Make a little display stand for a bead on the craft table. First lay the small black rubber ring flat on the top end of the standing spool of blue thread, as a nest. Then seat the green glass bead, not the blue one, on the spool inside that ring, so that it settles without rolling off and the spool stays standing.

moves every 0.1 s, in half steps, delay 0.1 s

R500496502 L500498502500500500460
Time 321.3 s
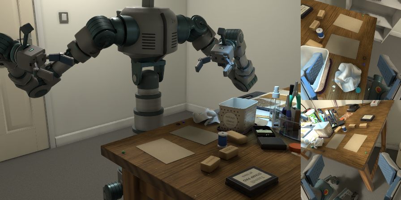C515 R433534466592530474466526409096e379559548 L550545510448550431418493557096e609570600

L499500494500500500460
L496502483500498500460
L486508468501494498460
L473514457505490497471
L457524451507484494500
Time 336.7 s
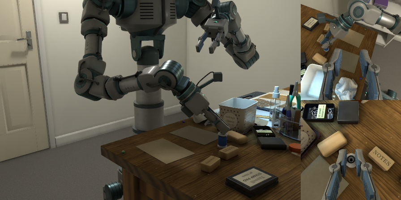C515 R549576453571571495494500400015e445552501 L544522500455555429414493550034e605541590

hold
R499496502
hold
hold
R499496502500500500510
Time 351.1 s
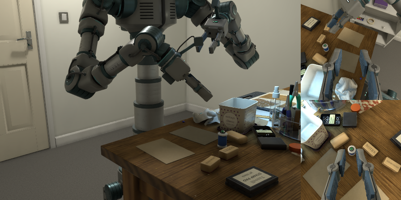C515 R536551454572569496494500400020e438549498 L543522500455555429414493550034e605541590

hold
hold
hold
hold
hold
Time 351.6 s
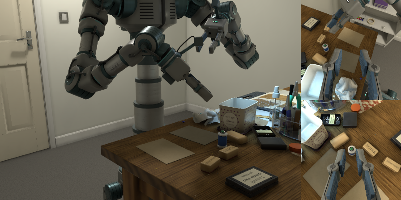C515 R536551454572569496494500400020e438549498 L543522500455555429414493550034e605541590

hold
hold
hold
hold
hold
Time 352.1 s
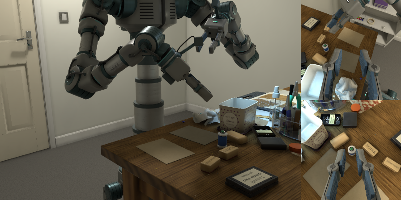C515 R536551454572569496494500400020e438549498 L543522500455555429414493550034e605541590

done
